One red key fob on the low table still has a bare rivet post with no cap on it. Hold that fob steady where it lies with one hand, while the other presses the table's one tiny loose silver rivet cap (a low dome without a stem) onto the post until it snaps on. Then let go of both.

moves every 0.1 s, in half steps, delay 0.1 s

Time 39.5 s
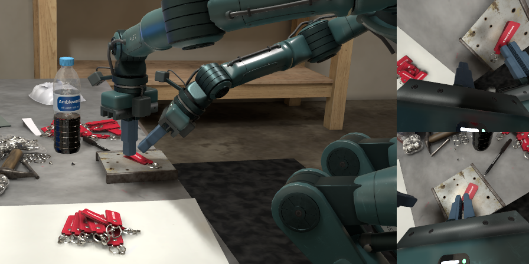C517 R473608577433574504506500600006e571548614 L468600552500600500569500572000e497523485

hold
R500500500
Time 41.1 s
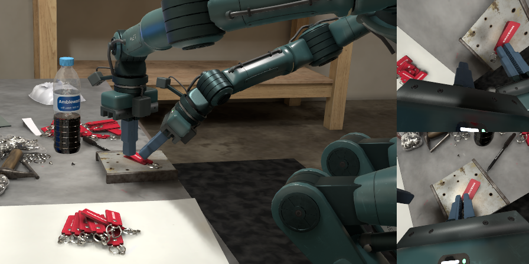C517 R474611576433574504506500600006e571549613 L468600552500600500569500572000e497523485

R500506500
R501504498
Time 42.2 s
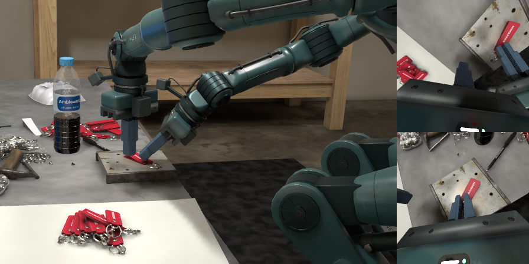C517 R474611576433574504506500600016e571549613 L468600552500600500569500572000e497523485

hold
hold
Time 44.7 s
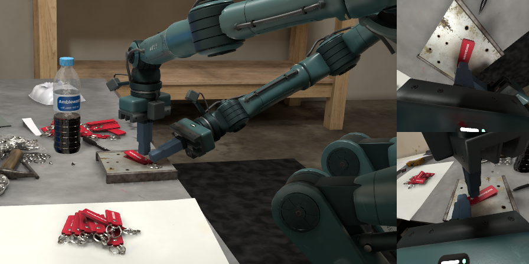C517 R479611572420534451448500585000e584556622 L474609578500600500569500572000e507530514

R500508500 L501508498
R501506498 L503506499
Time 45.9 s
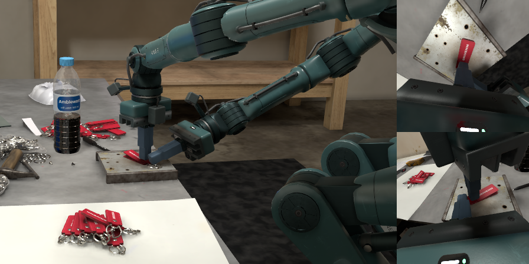C517 R479611572420533451448500585000e584557621 L474611578500600500569500572000e508532515

L503522495
L503526495
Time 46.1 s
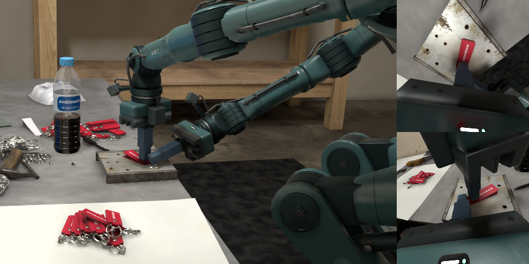C517 R479611572420533451448500585000e584557621 L474611578500600500569500572000e508532515

R502512501 L503530495
hold
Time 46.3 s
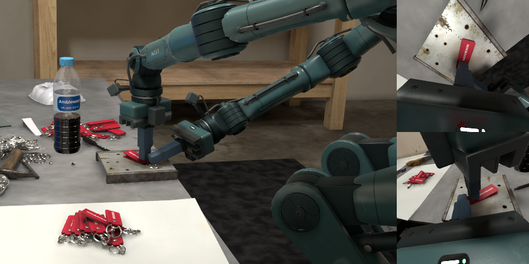C517 R479611572420533451448499585000e584557620 L474611578500600500569500572000e508532515

hold
hold
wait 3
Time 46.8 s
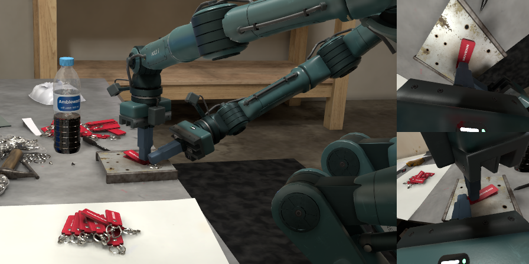C517 R479611572420533451448499585000e584557620 L474612578500600500569500572000e508532516

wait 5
L502514497
L501498498e492490493
R502508501 L501484498
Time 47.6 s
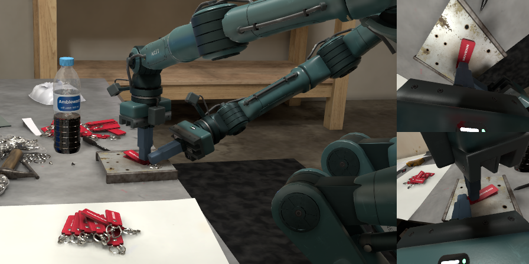C517 R479611572420533451448500585000e584557621 L474611578500600500569500572000e507531515

R502502501 L497468498500500500540
R503496502 L490452494
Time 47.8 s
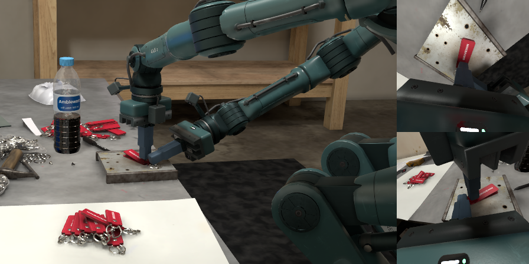C517 R479611571420533451448500585000e584557621 L474609578500600500569500572000e506529513

R507488504 L484440491
R519472511 L477438487
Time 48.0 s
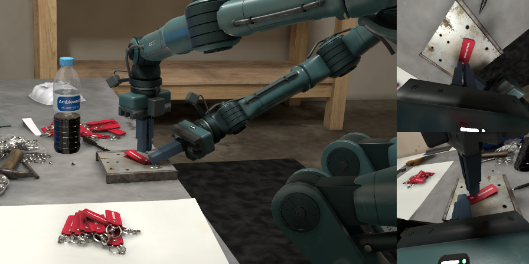C517 R479611572420534451448500585000e585556623 L473603577500600500569500572014e504526511

R535462523500500500530 L476446486
R549456531 L481460489
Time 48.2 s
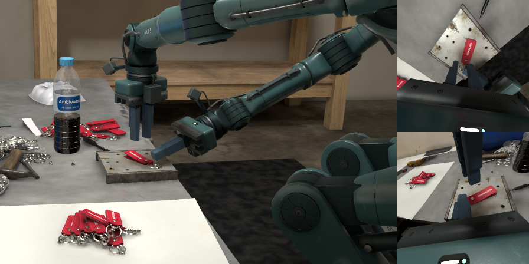C517 R482607573420534451448500585000e589554628 L470596575500600500569500572032e502523509

R554458531 L486474492
R535476520 L493488496500502500500
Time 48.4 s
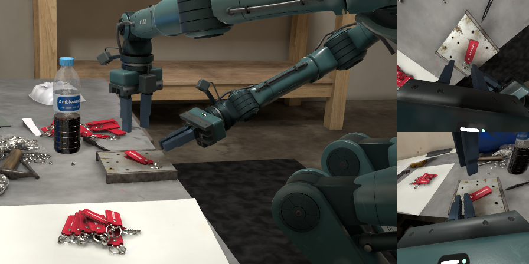C517 R488602577420534451448500585016e595551635 L468592574500600500569500573040e501522508

R512494507
hold
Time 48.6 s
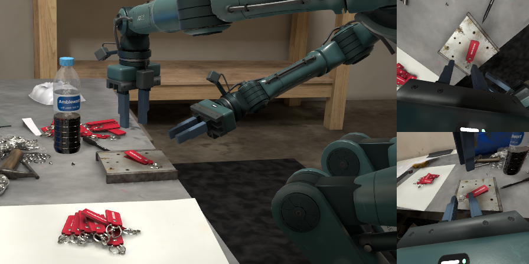C517 R491600579420534451448500585030e596551636 L468591574500600500569500572040e501521508

hold
hold
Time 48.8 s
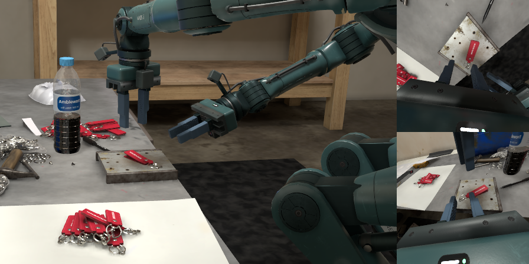C517 R491600579420534451448500585030e596551636 L468591574500600500569500572040e501521508

hold
hold
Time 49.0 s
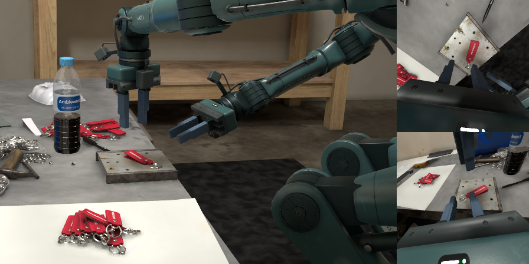C517 R491600579420534451448500585030e596551636 L468591574500600500569500572040e501521508

hold
hold
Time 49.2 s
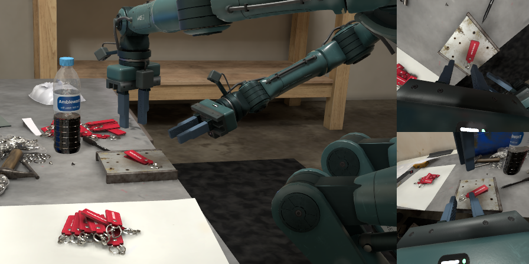C517 R491600579420534451448500585030e596551636 L468591574500600500569500572040e501521508

hold
hold
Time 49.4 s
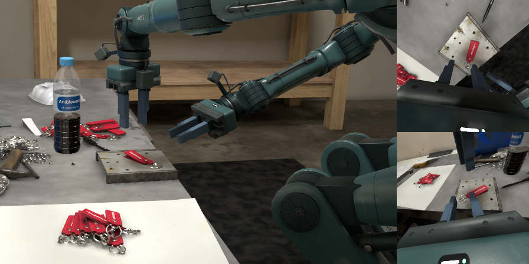C517 R491600579420534451448500585030e596551636 L468591574500600500569500572040e501521508

done
